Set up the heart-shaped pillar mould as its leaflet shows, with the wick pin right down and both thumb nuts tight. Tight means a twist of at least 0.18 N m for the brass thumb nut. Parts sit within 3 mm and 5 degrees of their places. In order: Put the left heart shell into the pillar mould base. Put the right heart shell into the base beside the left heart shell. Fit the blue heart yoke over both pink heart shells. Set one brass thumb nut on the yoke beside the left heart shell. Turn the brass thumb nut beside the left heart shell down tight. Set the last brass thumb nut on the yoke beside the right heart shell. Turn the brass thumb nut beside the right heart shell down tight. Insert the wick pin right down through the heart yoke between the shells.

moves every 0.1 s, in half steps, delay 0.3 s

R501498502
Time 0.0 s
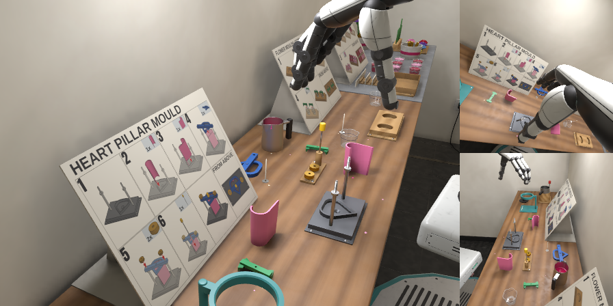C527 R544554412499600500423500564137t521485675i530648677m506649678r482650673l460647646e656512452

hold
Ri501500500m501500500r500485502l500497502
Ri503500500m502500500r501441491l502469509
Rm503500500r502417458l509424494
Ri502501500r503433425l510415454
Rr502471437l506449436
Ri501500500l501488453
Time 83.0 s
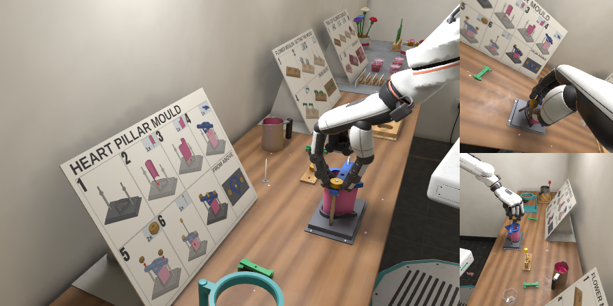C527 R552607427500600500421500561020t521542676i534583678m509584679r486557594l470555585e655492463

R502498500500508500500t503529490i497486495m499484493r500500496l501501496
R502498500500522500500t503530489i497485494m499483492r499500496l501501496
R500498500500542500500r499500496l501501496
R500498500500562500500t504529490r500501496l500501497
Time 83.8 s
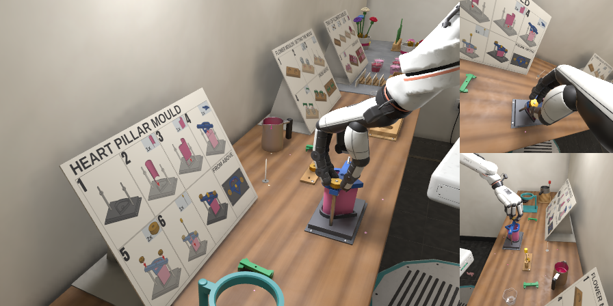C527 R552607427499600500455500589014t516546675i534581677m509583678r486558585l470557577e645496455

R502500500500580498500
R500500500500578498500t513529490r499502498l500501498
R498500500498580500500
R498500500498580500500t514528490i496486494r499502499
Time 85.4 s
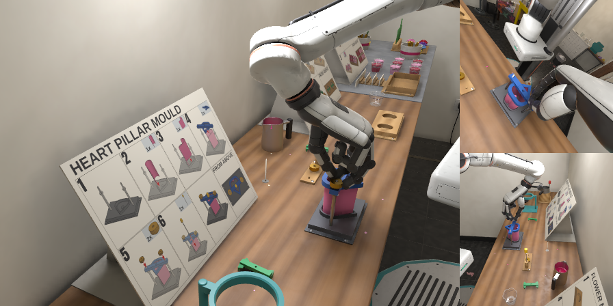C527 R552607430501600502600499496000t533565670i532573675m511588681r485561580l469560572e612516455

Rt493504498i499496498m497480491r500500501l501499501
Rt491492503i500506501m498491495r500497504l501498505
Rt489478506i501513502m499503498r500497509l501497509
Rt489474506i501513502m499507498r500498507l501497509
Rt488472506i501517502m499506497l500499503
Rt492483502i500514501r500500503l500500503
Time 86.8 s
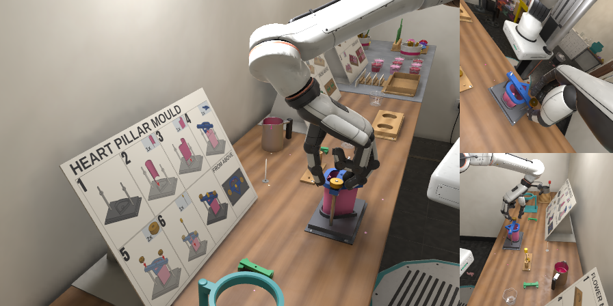C527 R551606428500600500600500502037t521538677i534595678m509595678r486557593l470556585e612516454

R504500499502398500500
R504500501502396500500
R504498499502398500500
R504498501502400500500
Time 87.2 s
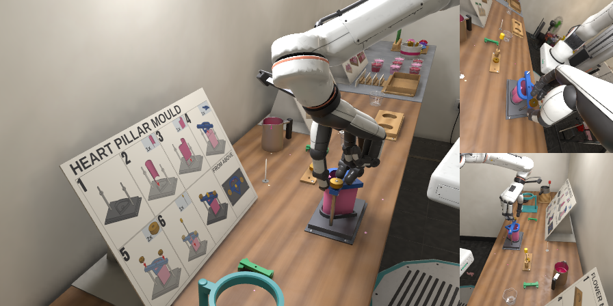C527 R551606427500600499574501567037t521538677i534595678m509595678r486557593l470556585e618513447

R504500499502422500500
R502506500501462502500
R502506500
R502502500502500500500
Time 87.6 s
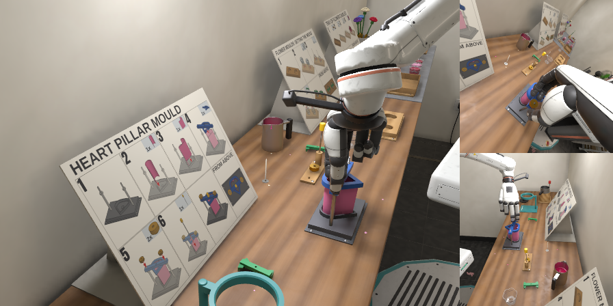C527 R552606427500600499513501599037t521538677i534595678m509595678r486557593l470556585e632504448

hold
hold
hold
R504500501t501505500i500495500m500494500
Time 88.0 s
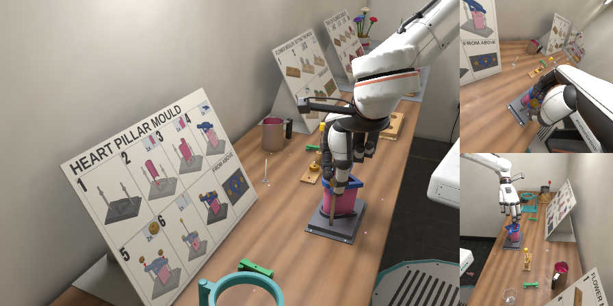C527 R552607427500600500508500600037t521538677i534595678m509595678r486557593l470556585e632504447

R506500501
Rt500505500i500495500m500494500
Rt500505500i500495500m500494500
Rt500505500i500495500m500494500
Rt500505500i500494500m500494500
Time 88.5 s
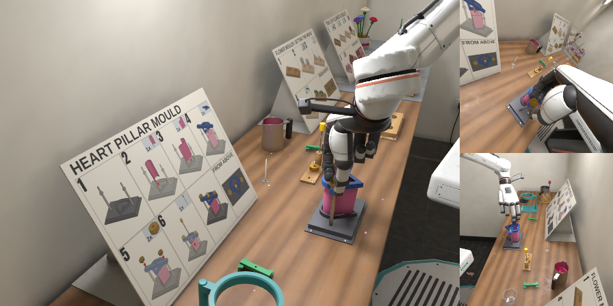C527 R552607427500600500508500600026t522542677i534590678m509589678r486557593l470556585e633503447

Rt500501500i500497500m500500499
R500500500500502500500t501512496i499495498m500494497r500500499l500500498
R500500500500512500500t502524492i498490496m500489495r500500496l501500496
R502500500500526500500t503527490i497487495m499486494r500500496
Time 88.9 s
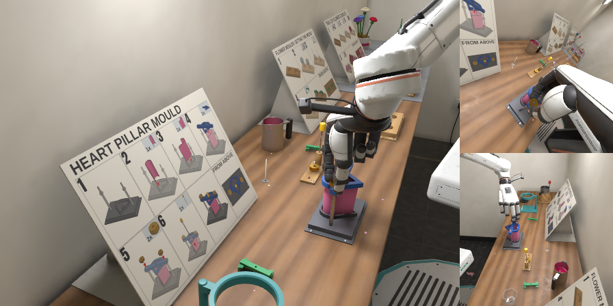C527 R552607427500600500509500600019t521546677i534586679m509585679r486557593l470556585e633503447

R500498502500542502500t502522492i498489496m499488494r500500496l501501496
R500498502500554500500r500500496l501501496
R501498502500560500500t506524492i498489496m500486494r500501496
R501498502498560500500t508525491i497489496m500486494r500501496l500501497
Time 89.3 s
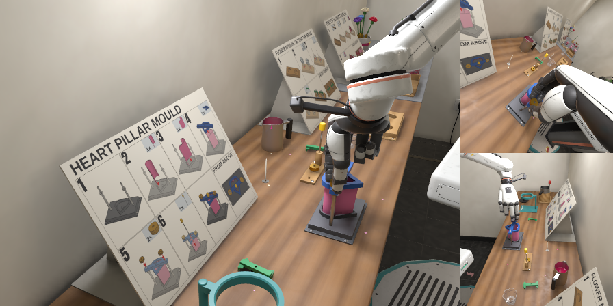C527 R552607427499600501527499596015t519549676i534584678m508585678r486557589l470556580e629506446

R501498502498562500500t510528490i497487496m499484494r500501496l500501497
R502498500498562500500t512529489m499483492r500501496l500501497
R500498502500560500500t514529489i496486495r500501497l500501497
R499498504500556500500i496485494m500488494r499501497
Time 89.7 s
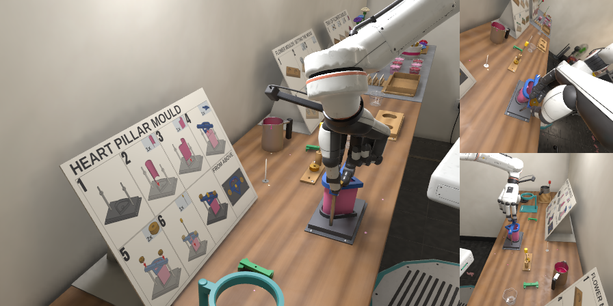C527 R552607427500600501568499574014t514549675i535584677m509585678r486558584l470558576e620513446

R499498504498536501500
Rt516529490i496484494m499487494r499502499l500501499
hold
hold
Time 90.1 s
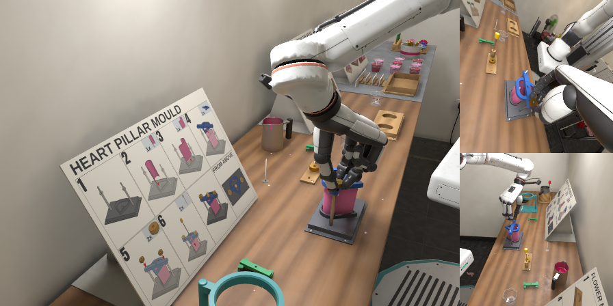C527 R552607427500600501590499543012t514550675i535585678m509582677r486559580l469559573e614516448

R496498507500526500500t517528489i496483494r500501499
R496498507500554500500
R498498510500564502500t517529489i495482493m499493497
R498498510500560502500
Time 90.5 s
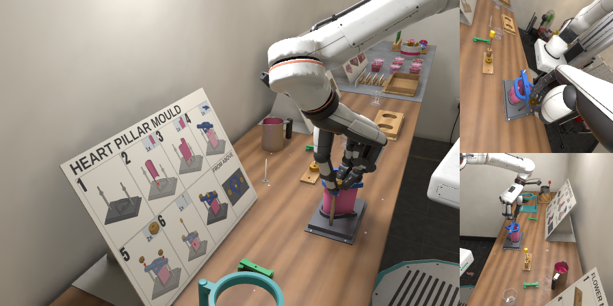C527 R552607426501600501594499535010t516551675i535586678m509578675r485561580l469560572e614516449

R497498512500536502500t510526490i496485495m500492496
R499498514498512501500
hold
hold
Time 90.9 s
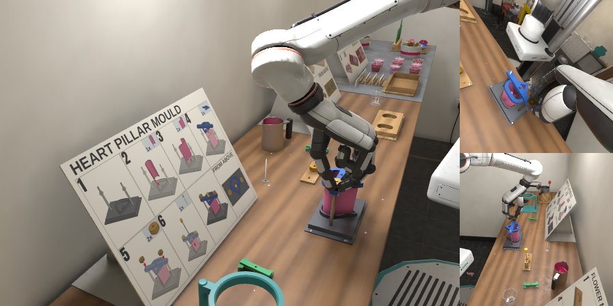C527 R552607426501600501600499496005t512554674i533586678m508574674r486561579l469560572e612517454

R499474512t507512497i499492498m500498499
R499454520501502502500t500499500i500499500m500499500
R501456556501506502500i500501500m500501500
R503474589498510500500t500489502i501510501m500508501r500499502l500499502
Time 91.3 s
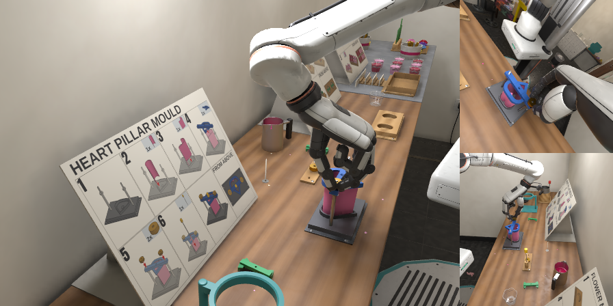C527 R552606426502600500600498495001t512558672i534586678m509574673r486561579l469560572e612516455

R504488612499512498500t505485502i500512500m500514502r500497509l501497507
R505494623500512498500t507485502i500510500m500518503r500499507l501498505
R505498625501514496500t505490502i500505500m500513502r500499504l501498507
R505498625501514496500t503495501r500500503l500500504
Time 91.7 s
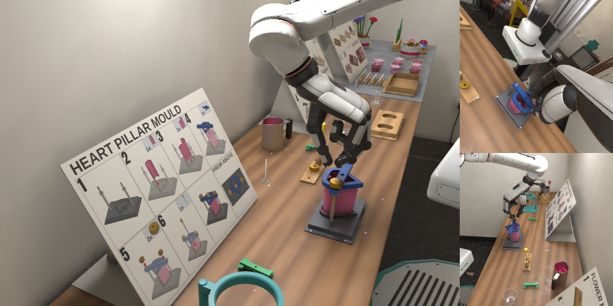C527 R552599444501600499599499488018t515548675i534591678m509583675r486559583l469558575e616510463

R504498627503514497500m500503501l500500502
R508496621503514497500r500500503l501500502
R506498604502510499500r500500503
R504498585502508499500r500500503l501500502
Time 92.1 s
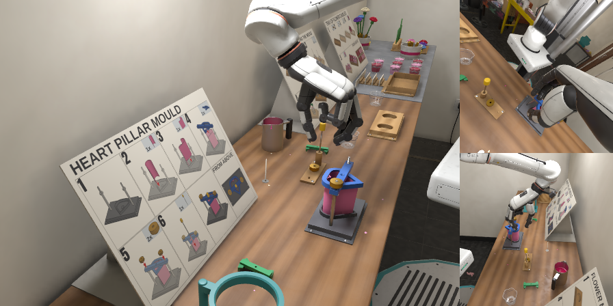C527 R554599471503600499597497477038t520537676i534597678m509596677r486558589l469557581e617508475

R503500554502506499500l500499502
R505500532r500499502
R503498513
R502498507t501500500l501500500
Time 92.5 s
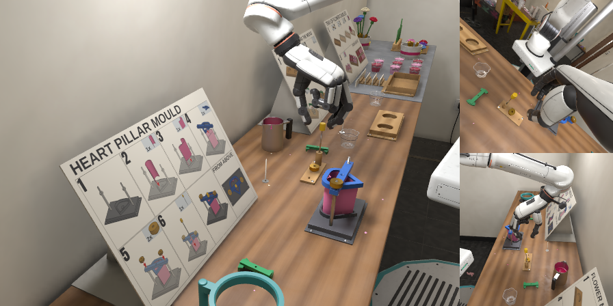C527 R555599489504600498595496469038t521537676i534597678m509596678r486558592l470556584e617509482

hold
hold
hold
hold
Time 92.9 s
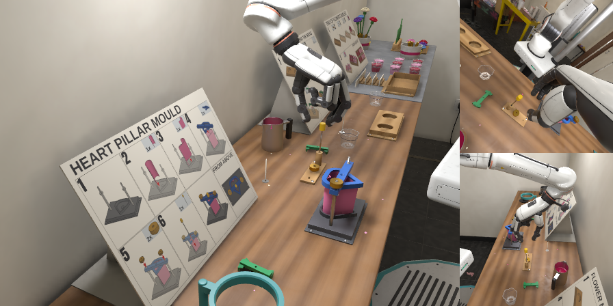C527 R555599491504600499595496470038t521537676i534597678m509596678r486557593l470556585e617509483

hold
R504496499
hold
R504498499
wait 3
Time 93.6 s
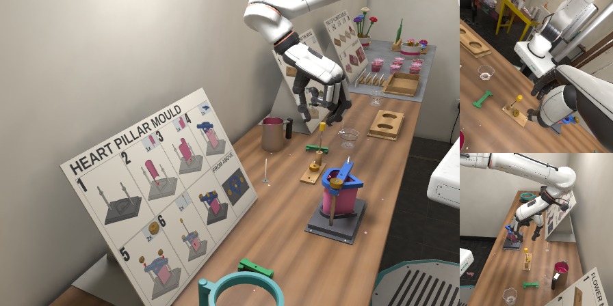C527 R555599491504600499595496470038t521537676i534597678m509596678r486557593l470556585e617509483

R502522500
R502546500
R502560500
R502558500500500500500
R504558501
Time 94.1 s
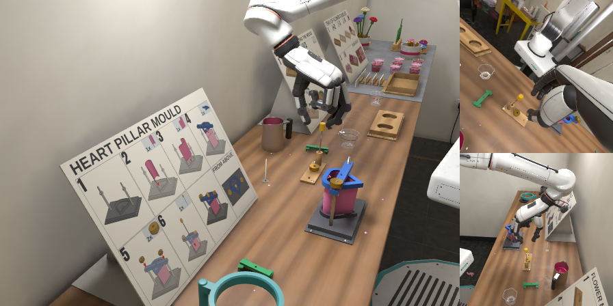C527 R555604491504600499595495469038t521537676i534597678m509596678r486557593l470556585e616510483

R504560501
R502558500
R502556500
R504554501
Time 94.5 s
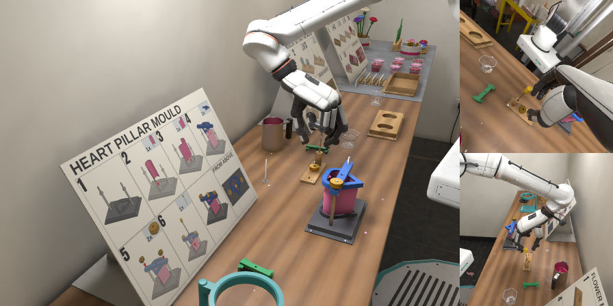C527 R555618491505600499595495469038t521537676i534597678m509596678r486557593l470556585e611514483

R504550501
R502534500
R502520500
R502508500
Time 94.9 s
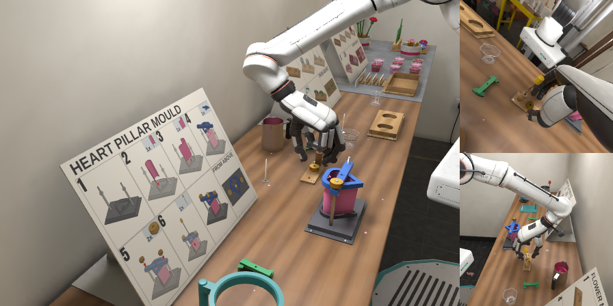C527 R555630491505600499595495469038t521537676i534597678m509596678r486557593l470556585e607518484

hold
hold
hold
Rt500504500i500495500m500495500
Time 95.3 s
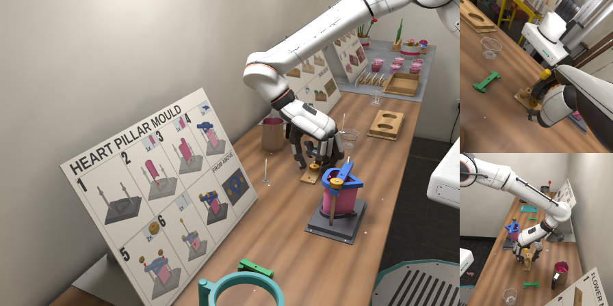C527 R555633491505600499595495469038t521537676i534597678m509596678r486557593l470556585e606519484

hold
Ri500495500m500495500
Rt500503500i500495500m500495500
Rt500503500i500495500m500495500
Rt500503500i500495500m500495500
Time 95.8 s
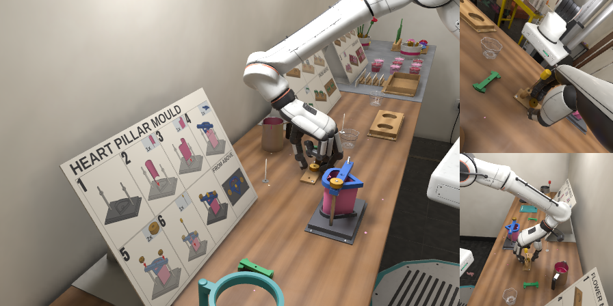C527 R555633491505600499595495469030t522541676i534592678m509591678r486557593l470556585e607519484

Rt500503500i500495500m500495500
Rt500504500i500495500m500495500
Ri500500499m500500499
Rt500502499i499498499m500498499
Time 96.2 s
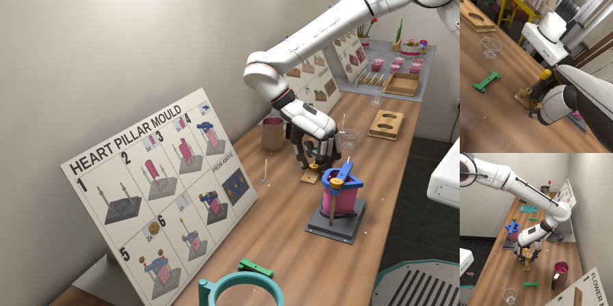C527 R555633491505600499595495469020t522544676i534586678m509585678r486557593l470556585e607519484

Rt500506498i499496499m500496498r500500497l500500498
Rt500511497i499493499m500493498r500500496l501500496
Ri499493498r500500496
Rt500511497i499493498r500500496l501501496
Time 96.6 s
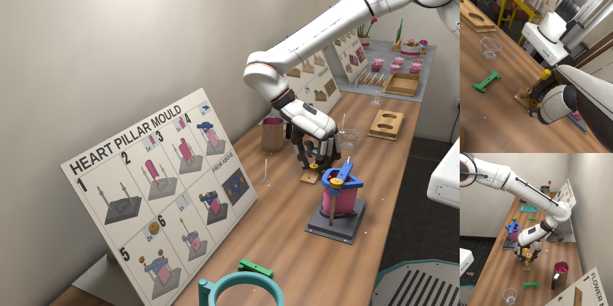C527 R555633491505600499595495469018t522545676i534585678m509585678r486557593l470556584e607519484

Rt501511497m500494497r500500496l501501496
Rr500501496
Rr500501496l500501497
R502486500
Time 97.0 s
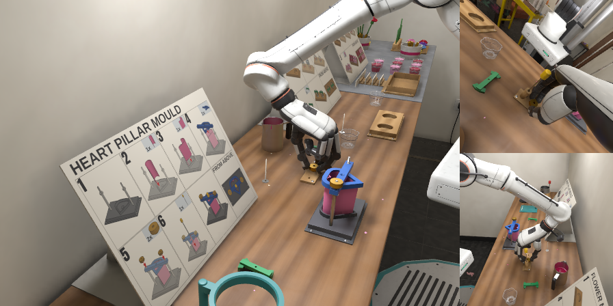C527 R555633491505600499595495469017t522546676i534584678m509584678r486557587l470556579e607519484

R502464500r499501496l500501497
R503440495500488502500
R506426483500468502500m499494498r499501497l500501497
R509420473500452500500
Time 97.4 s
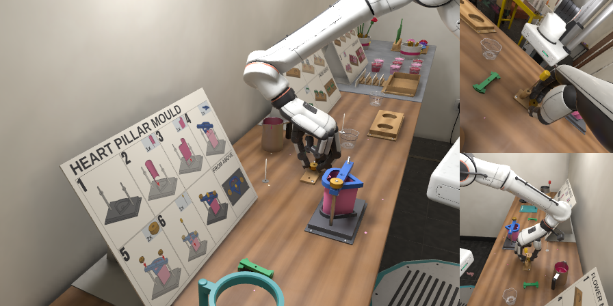C527 R555630491504600499595495470017t522546676i534584678m509584678r486558583l470558575e608517484

R508424469500444500500r500502499l500501499
R504430468500442500500
R499440471502442500500
R491450469502440500500
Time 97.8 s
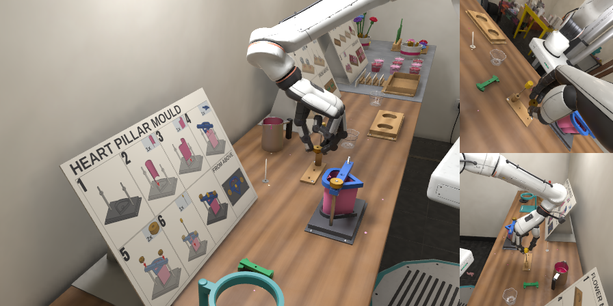C527 R556614486502600499600498502017t522546676i534584678m509583678r486559580l469559572e616510477

R485462470502440499500r500501499
R478476470502440499500
R474488471500442500500
R476496472500442502500
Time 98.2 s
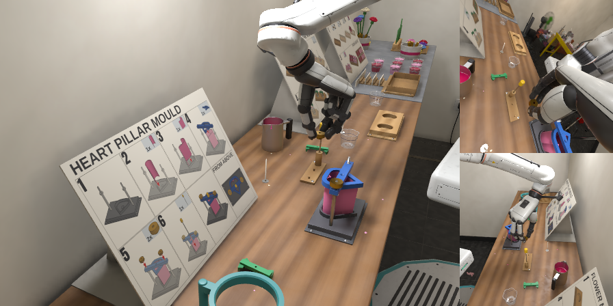C527 R553603480502600500589498545017t522546676i534584678m509583678r486560580l469559572e622505470

R486498472501442502500
R501498471501442502500
R513498472501442502500
R524496471500442502500
